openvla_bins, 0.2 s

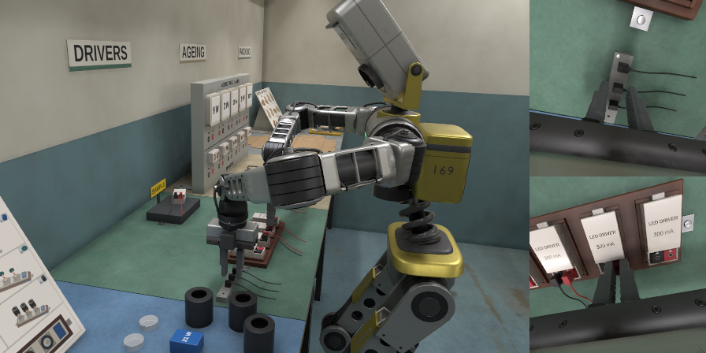R 18 132 1253, -5 96 29, 20 -28 94, 8. L -77 223 997, -4 95 29, 98 10 -19, 25. Base. Camera 545, 4 -96 -29

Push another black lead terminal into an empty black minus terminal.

128 128 128 128 128 128 0 129 128 128 127 128 127 0 128 128 128
